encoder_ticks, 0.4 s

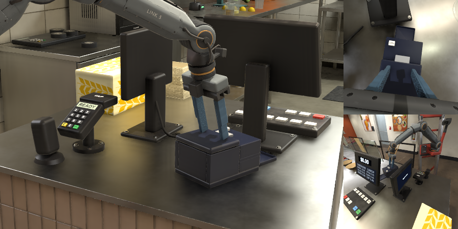R joints 78 47 70 4 49 -15, 219 -775 126, 11 -24 -97, -90 -43 0, 68. Torso joints 668. Camera -1163 -272 625, 92 -26 -30, -26 -96 1
2931,2579,2843,2098,2603,1873,68,668

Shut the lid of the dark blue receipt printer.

2932,2562,2847,2099,2616,1873,68,668
